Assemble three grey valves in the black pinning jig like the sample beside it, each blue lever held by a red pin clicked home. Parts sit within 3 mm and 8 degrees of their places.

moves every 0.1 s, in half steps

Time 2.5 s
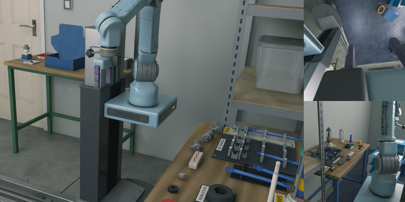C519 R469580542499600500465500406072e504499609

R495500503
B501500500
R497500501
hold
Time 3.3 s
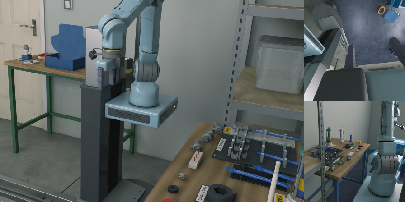C519 R473582543500600499465500406072e506499610

R585544511499492496500
R601550514497492495500
R606552518497492495500
R606554516497492495500
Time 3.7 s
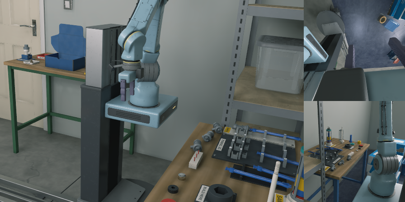C519 R494593546504600498471499404072e511498612

R604554515497494495500
R606554518497494495500
R606554516497492495500
R604554515498492493500
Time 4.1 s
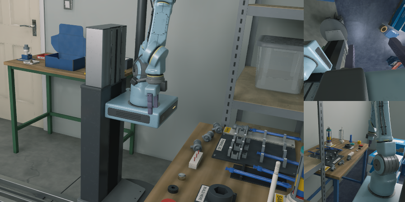C519 R517605549508600497477498403072e518500610

R604552515498492493500
R606554516497492495500
R604552517497492495500
R598550516497492495500
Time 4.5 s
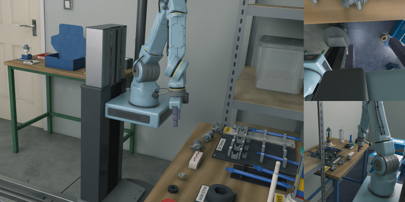C519 R540617552512599496483498402072e528504606

R588544514497494495500
R565534509499496496500
R540520505
R518508502
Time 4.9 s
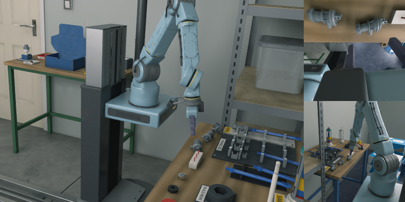C519 R555625554515599495486498401072e535508602

R506502502
hold
hold
R499514497500498500500e505508491
